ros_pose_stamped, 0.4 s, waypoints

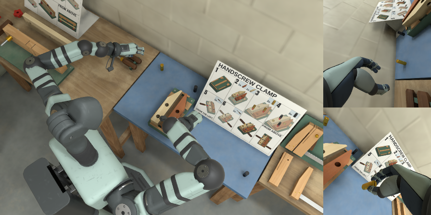R 482 -60 1023, 12 -2 -99, 98 14 12, 12, tips 14 26 105, 20 51 106, 5 50 105, -8 36 48. L 502 390 997, 47 9 -88, -78 50 -37, 44, tips 12 -11 104, 20 -67 105, 5 -68 105, -8 -34 55. Base. Camera 96 -344 2215, 25 32 -91, 80 -61 0
right_pose: {position: {x: 0.4824, y: -0.0598, z: 1.0232}, orientation: {x: 0.654, y: 0.754, z: 0.034, w: 0.053}}
right_gripper: {position: 0.0118}
right_thumb: {thumb_x: 0.0136, thumb_y: 0.0262, thumb_z: 0.1047}
right_index: {index_x: 0.0200, index_y: 0.0507, index_z: 0.1056}
right_middle: {middle_x: 0.0055, middle_y: 0.0504, middle_z: 0.1053}
right_ring: {ring_x: -0.0083, ring_y: 0.0359, ring_z: 0.0479}
left_pose: {position: {x: 0.5023, y: 0.3896, z: 0.9970}, orientation: {x: -0.491, y: 0.835, z: -0.081, w: 0.235}}
left_gripper: {position: 0.0443}
left_thumb: {thumb_x: 0.0122, thumb_y: -0.0107, thumb_z: 0.1044}
left_index: {index_x: 0.0196, index_y: -0.0675, index_z: 0.1054}
left_middle: {middle_x: 0.0054, middle_y: -0.0678, middle_z: 0.1054}
left_ring: {ring_x: -0.0081, ring_y: -0.0338, ring_z: 0.0553}
base: {forward: 0.0000, left: 0.0000, turn_left: 0.000}

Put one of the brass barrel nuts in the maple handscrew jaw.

right_pose: {position: {x: 0.4638, y: -0.0288, z: 1.0261}, orientation: {x: 0.543, y: 0.832, z: 0.071, w: 0.087}}
right_gripper: {position: 0.0000}
right_thumb: {thumb_x: 0.0148, thumb_y: 0.0342, thumb_z: 0.1026}
right_index: {index_x: 0.0191, index_y: 0.0459, index_z: 0.1043}
right_middle: {middle_x: 0.0054, middle_y: 0.0476, middle_z: 0.1042}
right_ring: {ring_x: -0.0082, ring_y: 0.0354, ring_z: 0.0482}
left_pose: {position: {x: 0.5029, y: 0.3889, z: 0.9970}, orientation: {x: -0.491, y: 0.835, z: -0.081, w: 0.235}}
left_gripper: {position: 0.0433}
left_thumb: {thumb_x: 0.0121, thumb_y: -0.0110, thumb_z: 0.1045}
left_index: {index_x: 0.0196, index_y: -0.0664, index_z: 0.1054}
left_middle: {middle_x: 0.0054, middle_y: -0.0667, middle_z: 0.1053}
left_ring: {ring_x: -0.0081, ring_y: -0.0338, ring_z: 0.0554}
